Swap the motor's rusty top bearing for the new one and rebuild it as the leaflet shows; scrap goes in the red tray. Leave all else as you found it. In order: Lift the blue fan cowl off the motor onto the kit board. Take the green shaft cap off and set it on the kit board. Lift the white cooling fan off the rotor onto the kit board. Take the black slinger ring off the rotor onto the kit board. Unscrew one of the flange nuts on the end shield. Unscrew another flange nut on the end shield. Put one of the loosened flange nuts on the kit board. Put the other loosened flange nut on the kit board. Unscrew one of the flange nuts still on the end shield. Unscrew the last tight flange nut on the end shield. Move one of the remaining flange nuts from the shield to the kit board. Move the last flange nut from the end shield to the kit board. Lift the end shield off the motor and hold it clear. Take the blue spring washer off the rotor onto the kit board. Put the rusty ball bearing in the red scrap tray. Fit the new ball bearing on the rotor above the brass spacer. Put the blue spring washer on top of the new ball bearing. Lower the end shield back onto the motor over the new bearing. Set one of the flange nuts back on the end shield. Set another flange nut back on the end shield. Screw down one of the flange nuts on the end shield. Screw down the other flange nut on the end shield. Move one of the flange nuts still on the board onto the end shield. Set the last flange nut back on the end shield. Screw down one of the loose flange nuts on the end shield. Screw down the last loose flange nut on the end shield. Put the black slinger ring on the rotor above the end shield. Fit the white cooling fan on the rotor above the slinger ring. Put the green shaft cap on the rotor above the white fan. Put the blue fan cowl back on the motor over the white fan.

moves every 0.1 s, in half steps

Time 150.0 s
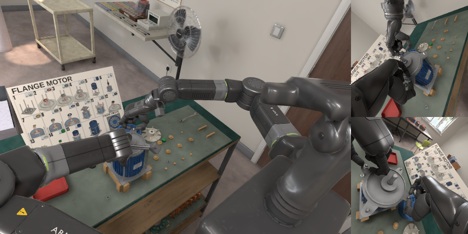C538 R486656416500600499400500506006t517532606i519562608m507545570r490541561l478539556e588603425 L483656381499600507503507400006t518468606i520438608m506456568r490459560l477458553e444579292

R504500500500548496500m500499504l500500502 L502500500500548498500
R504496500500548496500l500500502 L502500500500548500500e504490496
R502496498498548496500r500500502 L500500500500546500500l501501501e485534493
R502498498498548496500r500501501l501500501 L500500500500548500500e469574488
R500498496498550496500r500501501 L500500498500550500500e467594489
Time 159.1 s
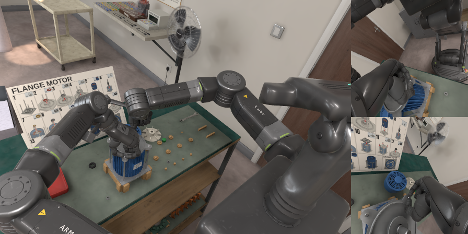C538 R487656416499600493509507599000t518535606i520555607m507544572r490540563l479539557e561595414 L484656381501600500400501501000t517465606i519444608m506457573r490459565l479461558e445611310

R500498500500462500500t501506498i501494498m500500497r500500497l501501497e523492512 L500500498500460498500m500500497r500500497l501500497
R498498500500414500500t501504499i500496499m500500497 L498500500500414496500t501495498i501505497m500500497r500500497e468496425
R498498500500388500500t501505498i500495498m500500497r500500497l500500498 L496500498502390494500t501494498i501506497m500500497l500500498
R498500500502386502500t501507497i500494497m500500497r500500497l500500498 L498500498504388494500t501494497m500500497r500500497l500500498e471452407
R498500498504400504500t501507496i501492495m500500497l500500498 L500500498504400494500t501493497i501507496m500500497l500499498e487416433
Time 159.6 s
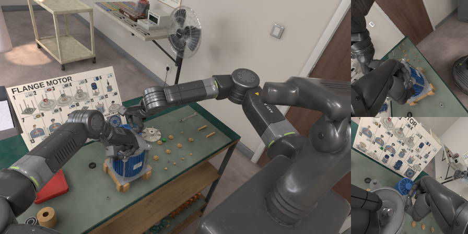C538 R487656416504600495438506578000t517535606i519556608m507544567r491540559l479540554e574595420 L483656382503600504428504431000t518465606i519445608m507456568r490459561l479461555e439607294

R500500498504418504500t501509496i501491495m500500497r499501497l500501498 L500500496502418496500m500500497r500499497l500499498e499404458
R500500498502434504500t502510495i502490494m500500497l500501498e539510513 L500500496502434498500t501492496i501508495
R500500498502438504500e533498509 L500500496500438500500t501491496m500499498l500499498
R500500498502438506500m500501498r500501499l500501499 L502500496500438500500i502509495r500499498e514442503
R500500498502438506500l500501499 L502500496500438500500
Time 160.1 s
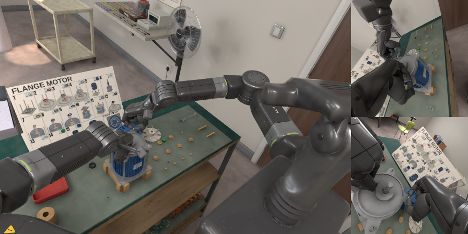C538 R486656416502600499404502529000t517535606i519556608m507545563r490541557l478541552e585596424 L482656381501600506479506402000t518465606i520444608m507456565r490458558l478459552e440588288

R500500498500438504500 L502500496500438500500t501490495i502510494m500500499
R500500498500438504500r500501499 L504500496500436500500
R500500498500434506500 L504500496500432502500e511496539
R500500496500426506500e490538501 L504500496500426502500t502489495i497510494m500499498r500499499l500499499
R500500496498420506500 L504500498500420502500
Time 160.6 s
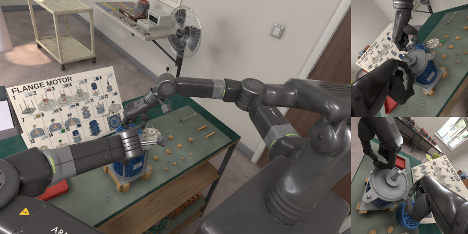C538 R485656416498600499405498470000t518535606i519556608m507545563r490542556l478542551e587604425 L482656381498600506538506408000t516465606i522445608m507455563r490457557l478458551e443585295

R500500496498416504500 L502500498498414500500e532490579
R500500496498404504500 L500500496496404498500
R500500496498396502500 L500500496494398496500t503489495i501511493e551492592
R502502496498400502500 L502502496494400496500
R502502496500406500500 L502502496496406496500
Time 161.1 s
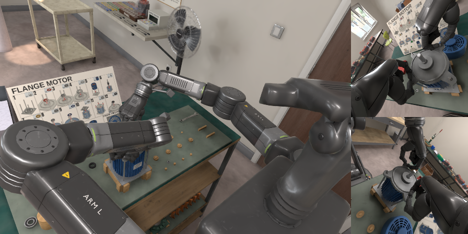C538 R485656416497600495459494409000t518535606i519556608m507545563r490542556l478542551e568612419 L483656380499600502594502467000t516465606i524446608m507455562r490457556l478458551e453583316

R502502496500424498500 L504502496496424496500
R502502496500456498500 L504500498496456498500t504489494
R502502496500484498500 L502500498498484500500
Lt505488494
R504502498
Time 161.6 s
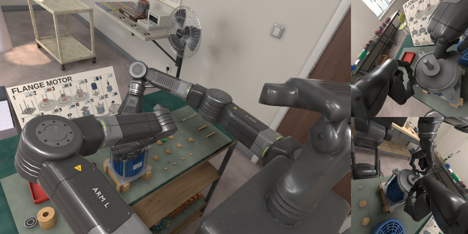C538 R485656415499600494485494401000t518535606i519555608m507545563r490542556l478542551e554611410 L483656379500600501600501494000t516465606i525447608m507455562r490457556l478458551e457585322

R502498498500500500500 L502498498500500500500t505488494i496510493
hold
hold
Lt505488494i500510494
R502498496500500500500 L502498498500500500500
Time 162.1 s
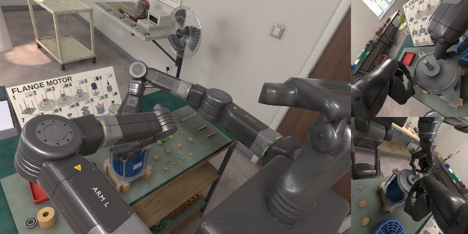C538 R485655415499600494485493401000t518535606i519555608m507545563r490542556l478542551e554611411 L483655380499600501600501494000t518465607i520445608m507455562r490457556l478458551e457585322

hold
hold
hold
hold
R502500498502508500500t500506498i501494497 L502502500498508500500t502493497i500506497
R504502498502522498500t500501500i500499500 L502504500498522502500t500499500i500501500
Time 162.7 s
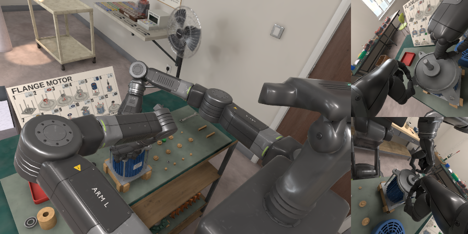C538 R485655415499600494484494402000t518535606i519555608m507545563r490542556l478542551e555611411 L483655380499600501600501492000t518465607i520445608m507455562r490457556l478458551e457585322

R504502500502550498500t500499500i500501500 L502504500498550502500t500501500i500499500
R504502502500576498500t501498500i500502500 L502504502500576504500t500502500i500498500
R504502502500592500500t501497500i500503500e610506553 L502504500500592506500t500503500i500497500e461494437
R504498502502600500500t500497500i499503500 L500500500502600506500t500503500i500497500
R504496500502600498500i499503500e592464531 L500498498504600504500t500505501i500497500e451504410
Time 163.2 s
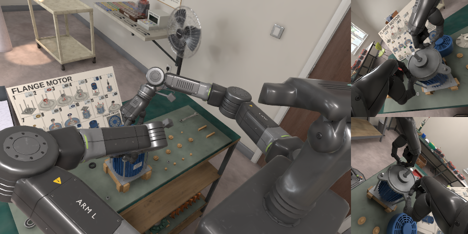C538 R485656416498600497428496431005t518532606i518558608m507545563r490542556l478542551e577613423 L483656381497600502575504434005t518468606i520442608m507455562r490457556l478458551e449584310

R502496500502594498500t500501500i500503500 L498498498504594500500t500502500i499496500m500501503r500501502l500501502
R502496500502586498500t500501500i500502500m500500501 L500496498502588500500t500499500i499496500m500501505l501502503
R502498500502580496500i500502500m500499505r500498503l500499501 L500498500502580500500i499496501e477510436
R502496500500574496500m500498507r500498506l501498505 L500500502500572500500i499497501r500500502e489492455
R502498500498566498500m500498508r500499505l500498504 L500498502500566498500l500500501
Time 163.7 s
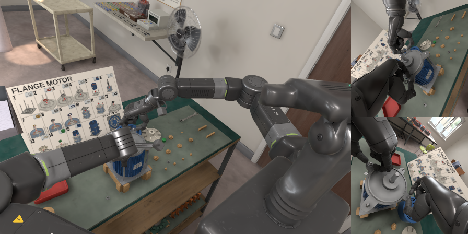C538 R486656416500600500400500499006t518532606i518562608m507544567r490541559l478541552e587600425 L483656381499600505510505401006t518468607i519439607m507456567r490458559l478460554e442586292

R504498500498562498500m499500506r500500503l501498504e492484495 L502498502500562498500r500500502e498486478
R504500500500562496500m499500504r500500502l501498503 L502500502500562500500i500497501r500501501
R502496498500560496500r500500502l501499503 L504498502500560500500e492522495
R502496500498560498500r500500502 L504498502500560500500i500497502e484558499
R504498498498560498500r500500502 L504498500502560500500e482582503
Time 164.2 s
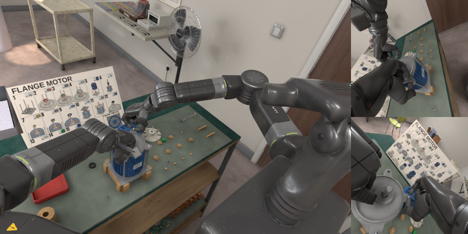C538 R486656416502600498414503550005t518532606i518562608m506543573r490540563l479538558e583596423 L483656381502600504457505410007t518468607i519437608m507456567r490459560l478460554e440589289

R504498498498562496500m500501501r500500502l500501501 L504500498500562500500e485594511
R502496496498578496500r500500502 L504500498498578502500e497606536
R504500496498596498500l500501501 L504502498496596504500e513592567
R504500496498610498500l500500501 L506502498498612506500i500501500
R506498496498616498500 L506498500498618506500i500502499m500501503r500500502l500500502
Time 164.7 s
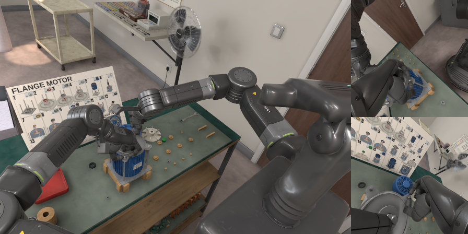C538 R487656416502600494472506596006t518532606i518562608m506544574r490540566l479539559e569593418 L483656381502600501407502463008t518468607i519436609m507456567r490459560l478460554e441611300

R504496496500586500500 L506496500498588504500i499502499m500501504
R504498496502540500500 L506496498498542504500t499500500m500501505
R504498498500510498500 L504496496500510504500r500500502l500500502
Lm500500503
Lr500500502
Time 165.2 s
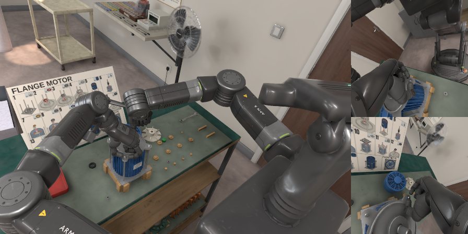C538 R487656416500600494510506599006t518532606i518562608m506544574r490540566l479539560e561594413 L484656381500600500400500501006t517468607i518438608m507457573r490459563l478460557e445612310

Rt499504501i500496500 Lt500497500i500504500r500501503l501501502
Ri500495500 Lt500495500i500505500
Rt500504500i501495500 Li500505500
Rt501498500i501495500 Lt500501500i501506500
Ri501495500 Lt500503500i501506500
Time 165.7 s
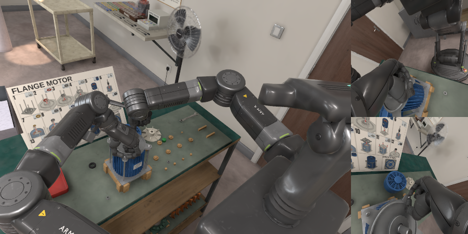C538 R487656416500600494510506599001t517535607i519558609m506544574r490540566l479539560e561594413 L484656381500600500400500501000t517465607i518443609m507457574r490460566l479461559e445612310

Rt500500498i500497498 Lt500501499i500502499
Rt501506497i501494496m500500497r500500498l500501498 Lt501495497i501504496m500500498r500499498l500500499
Rt501510495i502491494r500500497l501500497 Lt501490495i501507494m500500497r500500497l500500497
R500498498500486502500t501510496i502491494m500500497l501500497 L500498498500486498500t501489495i502509494m500500497l501500497
R500498500500442502500t501511495i502489493m500500497r500500497l501501497e540490521 L498498500502442496500t501489495i502511494m500500497r500500497e476494448
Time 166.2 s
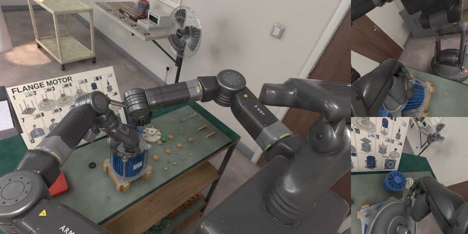C538 R487656416500600494507506600000t517535605i521555608m506544571r490540563l479539557e561594414 L484656381500600500400500498000t517465606i519444608m507457571r490460564l479461557e445612310

R498500500502400500500i500490494m500500497r500500497l501500498 L496498500502400496500m500500497r500500497l501499498
R498500498502386502500m500500497l500500498 L496498498502386496500t502489495m500500497l500500498e465478405
R498500498502390502500t503511495m500500497r500500497l500500498 L498500498504390494500m500500497r500500497l500500498e476440420
R500500498502406502500m501500497l500500498 L500498498504406496500i502511493m500500497r500500497l500500498e490410443
R500500498502424504500 L500500496502424498500e503410468
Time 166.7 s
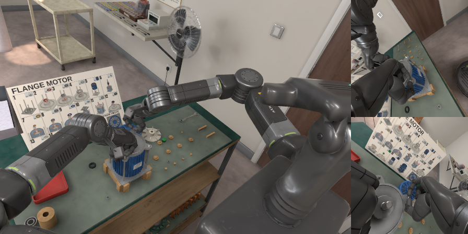C538 R486656416503600497427504568000t516536606i523555608m506544567r491540559l479540554e579595422 L483656381502600503438504422000t517465606i518444609m507457567r491460560l479460554e438601290

R500500498502434504500m500500497r499501498l500501498e537504511 L500500496500434500500m500500497r500499497l500499498
R500500496502436504500 L500500496500436500500
R500500496502436504500 L502500496500434500500e513452507
R500502496500434504500t504510494i498489493m500501498r500501499l500501499 L502500496500434500500m500499499r499499499l500499499
R500502496500432504500 L502500496500434502500
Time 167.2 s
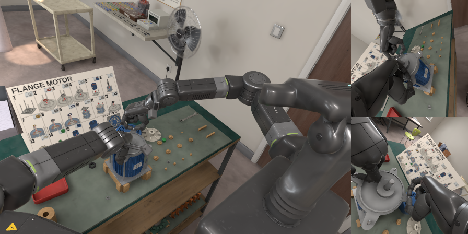C538 R486656416501600500401501517000t516536606i523555608m506544563r490541557l479541552e587598425 L482656381501600504492504400000t517465606i518444609m507456564r490459557l479459552e441586289

R500502496500430504500e502530506 L502500496500430502500
R500502496498428504500t504510495r500501499 L504500496500426502500m500499499r500498499
R500500496498424504500e474542498 L504500498500422500500
R500502496498416502500 L504500498498416500500e532488577
R502502494498406502500 L504500498496406500500
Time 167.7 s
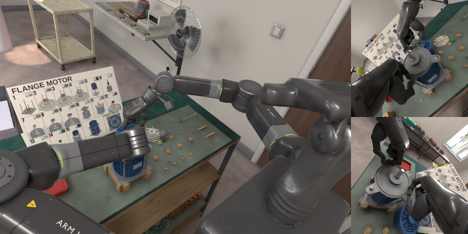C538 R485655416498600499412498452000t517535606i522555608m506545562r490542556l478541551e583607424 L482656380499600504555504417001t517465606i518444609m507455563r490457556l478459551e445585302

R502502494498398502500 L504500498496398500500e549494594
R502502494498398500500 L504500498496398498500
R502502494498402500500t505511495 L504500498496402498500e550504578
R502502494498416498500 L504500498498416498500
R502502496500448498500 L504500500498450500500
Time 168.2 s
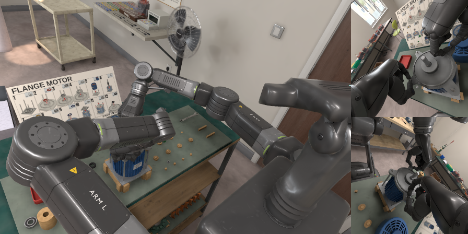C538 R485655415498600496477496403000t518535606i522555608m506545562r490542556l478541551e558611413 L483656379499600501599501486001t517465606i519444608m507455563r490457556l478459551e457585321

R504502496
hold
hold
R502498500500500500500 L502498500500500500500
hold
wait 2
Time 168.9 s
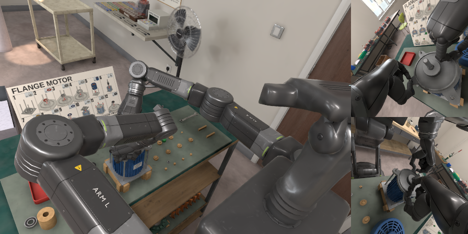C538 R485655415499600496485496401000t518535606i522555608m506545562r490542556l478541551e555610411 L483656379499600501600501494001t517465606i519444608m507455563r490457556l478459551e457585322

R502498498500500500500 L502498500500500500500
hold
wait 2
R504500498500508498500t504510495 L502498500498508500500t502491496i502510494
R504504498500522498500t502504498i499495497 L502500502498522500500t501496499i501504498
R506504500500552498500t500499500i500501500 L502500504498552502500t500501500i500499500
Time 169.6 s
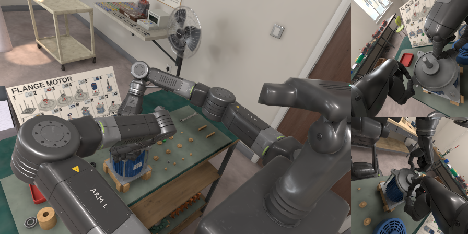C538 R485655415499600497475497403000t518535606i522555608m506545562r490542556l478541551e557611413 L483656380499600501599501483001t517465606i519444609m507455563r490457556l478459551e457585321

R506504500500582500500 L502500504500582504500e468490449
R506502502500598500500t500498500i501503500e616504553 L502500502500598504500t500502500i500498500
R504500502500604500500t500497501e607482541 L500498500502604504500t500503501i499497500
R502498500502604498500t500496500i500506500m500499502r500499502l500499501e588456527 L498498500502602502500t500504502i499497500
R500498498500594498500t500499500 L498496500502594500500t500503500
